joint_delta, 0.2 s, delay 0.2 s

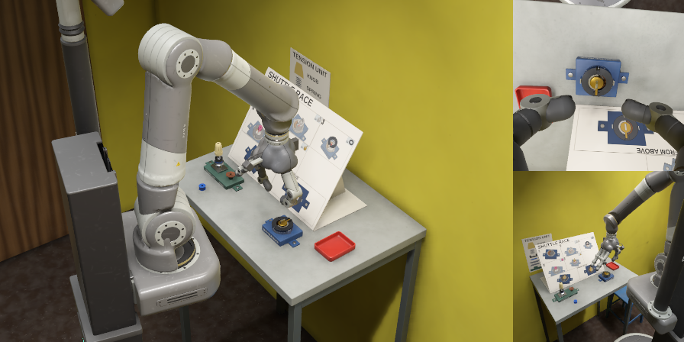R joints 3 1 28 133 -15 52 -94, 386 147 989, 1 0 -100, -26 96 0, 47, tips 0 -36 159, 30 124 157, 0 34 161, -30 118 163. Torso joints 743. Camera -224 -1346 2263, 28 75 -60, 94 -35 0

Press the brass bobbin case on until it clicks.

R499453498539529509475502t500499500i500500501m500501500r500506494
